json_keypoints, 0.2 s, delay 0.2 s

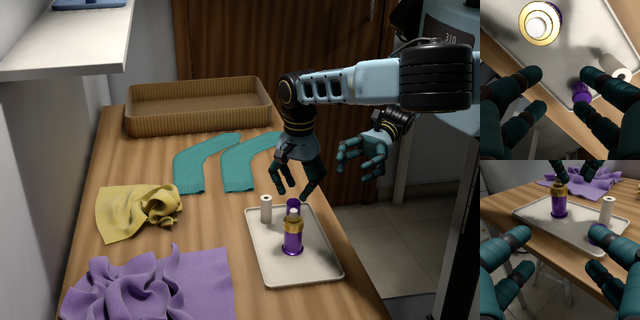R 278 -23 877, 75 63 -21, 64 -76 0, 49, tips 19 -33 131, 19 32 131, -19 33 131, -19 -33 131. L 438 77 901, 0 0 -100, 76 -65 0, 32, tips 18 25 131, 19 -23 131, -19 -21 131, -19 21 131. Base. Camera 676 950 1466, -12 -87 -48, -99 15 -3
{"right": {"points": [187.9, -99.2, 902.1, 255.4, 2.7, 877.1, 299.7, -49.7, 877.0], "thumb": [19.0, -32.5, 131.1], "index": [18.6, 32.3, 131.3], "middle": [-18.6, 32.5, 131.0], "ring": [-18.6, -32.8, 131.4]}, "left": {"points": [438.3, 76.6, 1021.3, 457.8, 60.4, 901.2, 418.5, 93.8, 901.4], "thumb": [18.4, 24.7, 130.9], "index": [18.6, -23.0, 130.9], "middle": [-18.6, -20.7, 130.9], "ring": [-18.6, 21.0, 130.7]}, "base": [0.0, 0.0, 0.000]}

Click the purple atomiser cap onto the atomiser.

{"right": {"points": [188.3, -100.5, 902.0, 255.7, 1.6, 877.1, 300.2, -51.0, 876.9], "thumb": [19.0, -33.2, 131.1], "index": [18.6, 32.4, 131.3], "middle": [-18.6, 32.8, 131.1], "ring": [-18.6, -33.6, 131.5]}, "left": {"points": [425.1, 6.2, 975.9, 444.4, -10.0, 855.9, 405.5, 23.1, 856.0], "thumb": [18.4, 23.3, 130.9], "index": [18.6, -23.8, 130.8], "middle": [-18.6, -23.2, 130.8], "ring": [-18.6, 23.5, 130.5]}, "base": [-0.1, -0.1, 0.000]}
